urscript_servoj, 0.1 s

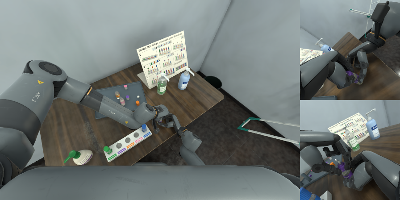R joints -22 18 -29 88 -38 16 114, 420 -70 39, 24 88 -40, 97 -26 1, 26, tips 17 23 124, 25 65 125, 6 65 125, -13 40 67. L joints 73 35 -118 108 2 -37 89, 412 -67 78, 7 2 -100, -57 82 -2, 12, tips 16 -31 123, 24 -56 124, 6 -64 124, -14 -43 56. Torso joints 735. Base. Head 0 57. Camera 120 -1 727, 55 0 -84, 0 -100 0
servoj([-0.3899, 0.3222, -0.5029, 1.5287, -0.6575, 0.2814, 1.9966]) # right
rq_move(187) # right
set_thumb([0.017, 0.023, 0.124]) # right
set_index([0.025, 0.065, 0.125]) # right
set_middle([0.006, 0.065, 0.125]) # right
set_ring([-0.013, 0.040, 0.067]) # right
servoj([1.2801, 0.6122, -2.0651, 1.8927, 0.0349, -0.6526, 1.5612]) # left
rq_move(222) # left
set_thumb([0.016, -0.031, 0.123]) # left
set_index([0.024, -0.056, 0.124]) # left
set_middle([0.006, -0.064, 0.124]) # left
set_ring([-0.014, -0.043, 0.056]) # left
set_torso([0.735])
set_base([0.000, 0.000, 0.0000])
set_head([-0.0017, 0.9941])

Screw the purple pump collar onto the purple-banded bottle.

servoj([-0.3895, 0.3248, -0.5042, 1.5317, -0.6575, 0.2799, 1.9998]) # right
rq_move(230) # right
set_thumb([0.018, 0.035, 0.121]) # right
set_index([0.025, 0.058, 0.123]) # right
set_middle([0.006, 0.060, 0.122]) # right
set_ring([-0.013, 0.040, 0.066]) # right
servoj([1.3573, 0.6302, -2.1239, 1.8236, -0.0259, -0.3341, 1.4251]) # left
rq_move(254) # left
set_thumb([0.020, -0.063, 0.109]) # left
set_index([0.023, -0.046, 0.120]) # left
set_middle([0.006, -0.043, 0.114]) # left
set_ring([-0.013, -0.043, 0.056]) # left
set_torso([0.734])
set_base([0.000, 0.000, -0.0001])
